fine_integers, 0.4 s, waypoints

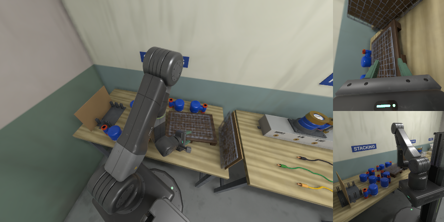R -31 -424 101, -22 -82 -53, -33 58 -75, 52. Base. Head -53 49. Camera -124 -65 751, 39 -52 -76, -80 -60 0
-3126,-42443,10062,2760,-24620,12726,5222,0,0,0,-9249,8561

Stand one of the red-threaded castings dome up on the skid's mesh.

-2950,-45828,13654,4735,-25286,12379,5222,-5,14,3,-9241,8560
